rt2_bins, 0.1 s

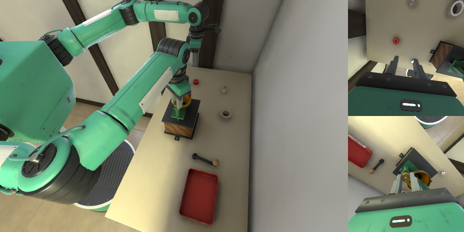R 643 22 1022, 0 0 -100, -62 79 0, 23. L 716 332 1000, -1 0 -100, -13 -99 1, 42. Base. Camera 688 -379 1474, -9 60 -80, 100 7 -6

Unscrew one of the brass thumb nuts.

0 128 128 128 128 128 92 169 128 128 128 128 128 128 158 128 128 128
